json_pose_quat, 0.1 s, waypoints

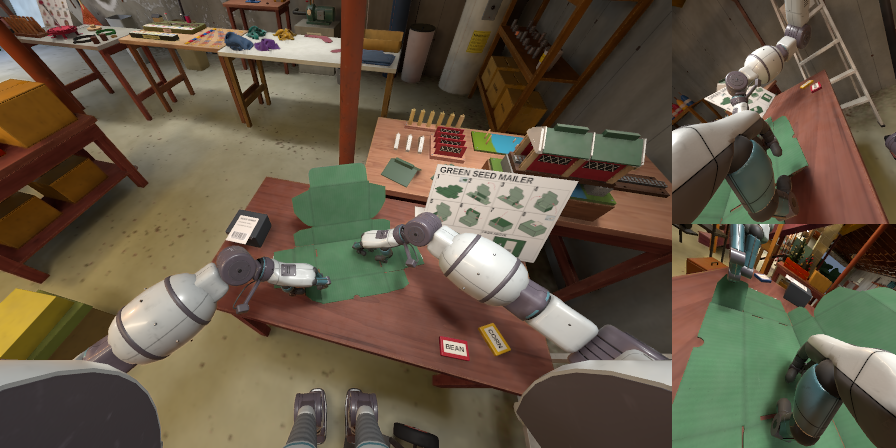R 511 -127 2, 1 2 -100, 39 92 3, 16, tips 24 32 133, 26 84 135, 9 55 93. L 366 77 56, 4 -25 -97, -15 96 -25, 21, tips 24 -30 131, 25 -88 135, 8 -55 93. Base. Head 0 54. Camera 117 0 745, 59 0 -81, 0 -100 0
{"right": {"position": [0.511, -0.127, 0.002], "rotation": [0.004, 0.198, 0.980, 0.013], "gripper": 0.016, "thumb": [0.024, 0.032, 0.133], "index": [0.026, 0.084, 0.135], "middle": [0.009, 0.055, 0.093]}, "left": {"position": [0.366, 0.077, 0.056], "rotation": [0.011, -0.079, 0.989, -0.125], "gripper": 0.021, "thumb": [0.024, -0.030, 0.131], "index": [0.025, -0.088, 0.135], "middle": [0.008, -0.055, 0.093]}, "base": [0.000, 0.000, 0.000], "head": [0.000, 0.942]}

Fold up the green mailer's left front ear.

{"right": {"position": [0.509, -0.127, -0.013], "rotation": [0.001, 0.205, 0.979, 0.003], "gripper": 0.023, "thumb": [0.024, 0.034, 0.133], "index": [0.023, 0.099, 0.143], "middle": [0.009, 0.054, 0.093]}, "left": {"position": [0.372, 0.062, 0.063], "rotation": [0.008, -0.079, 0.994, -0.080], "gripper": 0.017, "thumb": [0.023, -0.034, 0.131]}, "head": [-0.009, 0.946]}
